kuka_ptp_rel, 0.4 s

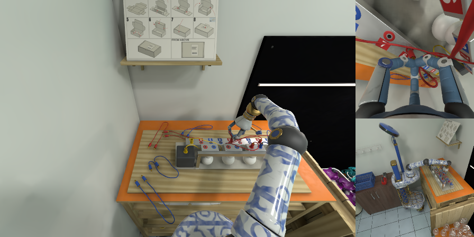R joints 40 61 36 53 -14 83 -119, 600 -176 978, -8 33 -94, -24 91 34, 0, tips 0 -5 133, 7 4 134, -7 3 134. Torso joints 573. Base. Head 0 40. Camera 25 151 1607, 76 0 -64, 0 -100 0

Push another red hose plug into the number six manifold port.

PTP_REL {A1 0.01, A2 0.62, A3 -0.19, A4 0.44, A5 -0.16, A6 -0.99, A7 -0.13}
